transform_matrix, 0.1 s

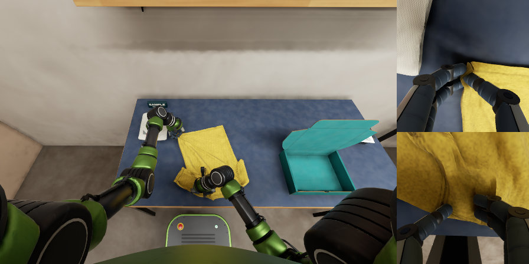R 286 -23 19, 0 0 -100, 13 -99 0, 30, tips 0 -24 145, 12 23 147, -12 23 146. L 609 131 23, 0 0 -100, 22 -98 0, 0, tips 0 9 145, 12 -3 147, -12 -3 147. Base. Head 0 58. Camera 102 0 880, 53 0 -85, 0 -100 0
right matrix: 0.991 0.134 -0.003 0.286 0.134 -0.991 -0.002 -0.023 -0.003 0.001 -1.000 0.019; gripper: 0.030; thumb: 0.000 -0.024 0.145; index: 0.012 0.023 0.147; middle: -0.012 0.023 0.146
left matrix: 0.976 0.217 -0.005 0.609 0.217 -0.976 -0.001 0.131 -0.005 0.000 -1.000 0.023; gripper: 0.000; thumb: 0.000 0.009 0.145; index: 0.012 -0.003 0.147; middle: -0.012 -0.003 0.147
base: 0.000 0.000 0.000
head: 0.002 1.012

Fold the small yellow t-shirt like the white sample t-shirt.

right matrix: 0.988 0.151 0.000 0.289 0.151 -0.988 -0.002 -0.015 0.000 0.002 -1.000 0.043; index: 0.012 0.022 0.147; middle: -0.012 0.025 0.147
left matrix: 0.976 0.217 -0.005 0.609 0.217 -0.976 -0.001 0.132 -0.005 -0.001 -1.000 0.023; thumb: 0.000 -0.008 0.137; index: 0.012 0.010 0.140; middle: -0.012 0.011 0.140
